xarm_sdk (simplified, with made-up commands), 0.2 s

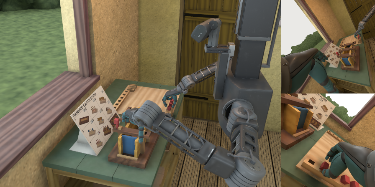R 337 -489 89, 6 -1 -100, 98 -17 6, 33, tips 15 23 124, 24 71 125, 6 71 125, -10 40 66. L 470 328 433, 13 -23 -97, -48 84 -26, 96, tips 15 12 123, 21 -106 124, 4 -106 125, -13 -107 122. Base. Camera 339 1294 1104, 10 -88 -46, -99 -12 0
right.set_servo_cartesian([336.8, -489.3, 89.1, 176.8, 0.0, 80.4])
right.set_gripper_position(292)
right.move_thumb(15.0, 23.0, 124.1)
right.move_index(23.6, 71.1, 125.5)
right.move_middle(6.3, 70.8, 125.2)
right.move_ring(-9.8, 40.4, 65.7)
left.set_servo_cartesian([469.5, 328.4, 432.8, -164.8, 0.1, -150.1])
left.set_gripper_position(850)
left.move_thumb(15.1, 12.0, 123.1)
left.move_index(21.1, -105.7, 124.2)
left.move_middle(4.0, -106.3, 125.3)
left.move_ring(-12.5, -106.8, 121.6)
base.move(0.0, 0.0, 0.0)

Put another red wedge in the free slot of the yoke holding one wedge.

right.set_servo_cartesian([336.3, -488.5, 75.1, 176.2, -0.2, 79.9])
right.move_thumb(15.0, 23.1, 124.1)
right.move_index(23.6, 71.5, 125.5)
right.move_ring(-9.8, 40.4, 65.8)
left.set_servo_cartesian([469.6, 328.4, 433.0, -164.8, 0.1, -150.1])
base.move(0.2, 0.0, 0.0)
